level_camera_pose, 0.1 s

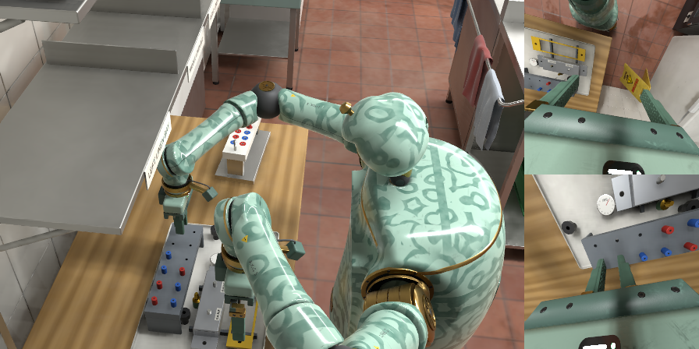R -182 1086 1047, 0 100 0, -13 0 -99, 22. L -19 869 646, 0 100 -1, -11 -1 -99, 110. Base. Camera 1221, 1 66 75, 100 -2 0
R455772512500600500487500401022 L495717411500600499489499401110 B500500500

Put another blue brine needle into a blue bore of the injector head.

R450773501499600500487500401022 L495717412500600500489500401110
